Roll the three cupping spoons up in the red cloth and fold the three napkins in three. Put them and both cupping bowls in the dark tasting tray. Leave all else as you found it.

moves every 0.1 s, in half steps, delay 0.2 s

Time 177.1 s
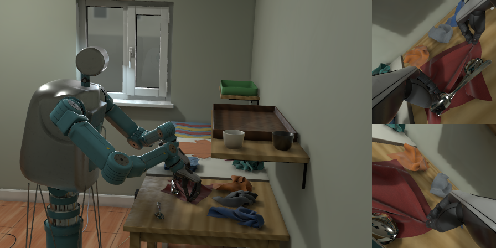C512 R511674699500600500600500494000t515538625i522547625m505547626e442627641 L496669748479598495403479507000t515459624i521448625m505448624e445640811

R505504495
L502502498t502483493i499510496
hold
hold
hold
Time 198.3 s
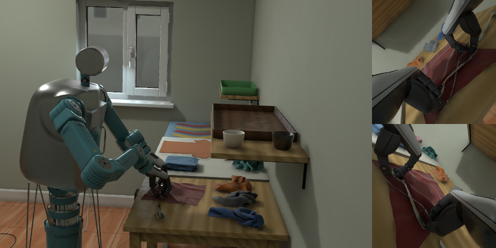C512 R479674705507600503594492532006t515533624i521553625m504556624e428626625 L474674744507600498403508522009t515471624i521448626m504447626e429649819

Rt501509498 Lt501484495
Rt501510497i499494497m501497498 Lt501489497i499504498m500502499
L500506500502500502500t501496499i499501500m500501500
Rt500512496i499492497m500496499 Lt501498500i499500500
hold
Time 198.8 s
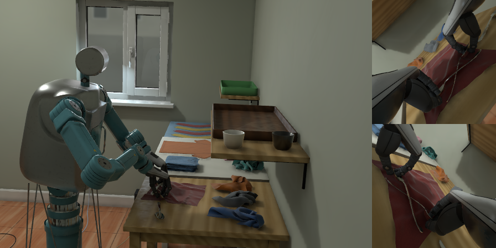C512 R479674705507600503594492532004t515534624i521552625m504554624e428626625 L474673744508600498403508522001t515465623i521450624m504447625e429649819

Rt501513496i500491497 L500502502499500496500
R498504498500502500500t501514495i500491496 L498492500499500490500
R496502499500502498500 L496482501496500484500t500494499i501502500m500502500
R496500499501502496500 L496476501495500480500i500503499m500502499
R496498499503500490500 L496474503495500480500t500494499i500505499m500503499
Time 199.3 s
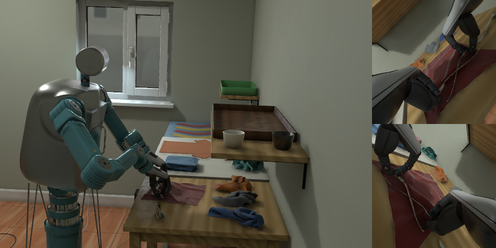C512 R479674705508600503594492532003t515535624i521551625m504553624e428626625 L474673744511599498403511522002t516465624i520449624m504447625e429649819

R496492499505500481500t501514495i499491496m501496498 L497476505495500478500t500493498i500506498m500504499
R496488499507500479500 L497478506495500480500t501492497i500507498m500504499
R496486501507500481500 L497482506498500484500t501490496i499507497m500504498e496496515
R498488500504500487500t501512496i498490496m500495497 L499488504498500488500t501488496i499508497m500504498
R500494500503500494500 L500494502t501487496m500504498
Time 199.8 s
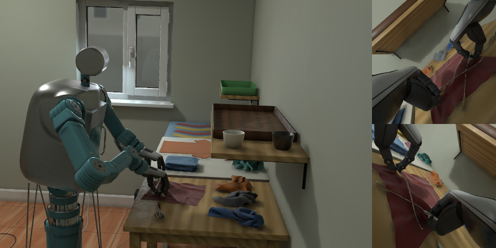C512 R478672704520598506593479531000t515537623i522551624m505554624e423628623 L473666745528596494407529521000t515464624i521451625m504449625e426650822

R500498500 Lt501486496i499509497
hold
Lt502485495i499510495m501505498
R500498500 L500500502t502483494i499511495m501506498
R502496500502504500500 L503492510498500502500
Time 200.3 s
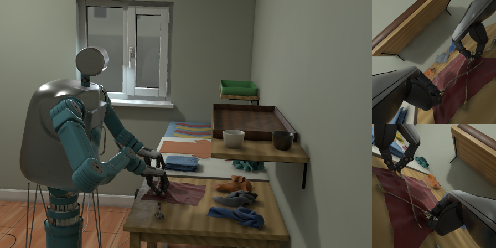C512 R478670704526596509591473530000t514537623i520551624m504553624e421628622 L473665745533594493408534521000t515464624i521452625m504449625e425649824

R504492501506510499500 L504482518496500503500
R505490505508516501500 L506474527494500503500
R505488505510520501500 L508472531494502503500
R507492507508522499500 L508478531494502503500
R509496509506524499500 L508486529494502503500
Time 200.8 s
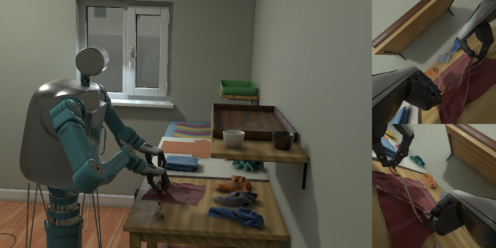C512 R479669705526596510593472523000t514537623i520551624m504553623e421629623 L474661749532594491408533520000t516464624i522452625m505449625e426647827

R512500511502526498500e517526538 L508492529496502503500
R516502512500528498500 L510494529496502503500
R518504514498530498500 L510496527496502503500
R516504514498530498500t503512497m500496499 L510498525496502503500e495472537
R514506514498530498500 L511498523496504501500e496472533
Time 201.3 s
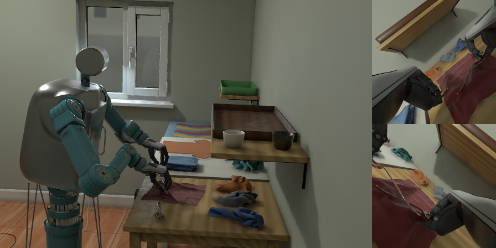C512 R482668707530595508595470500000t514537623i520551624m504553623e424636632 L477658756529595486407532520000t516464624i522452625m505450625e425642837

R512508512498530498500 L513498518496504501500
R507510509498524500500t503513496i500489496m500494498 L512498511496502503500
R503512506498518500500 L511498505
R500516502498510498500 L510500501498500500500
R500518500t502515495 L508500501
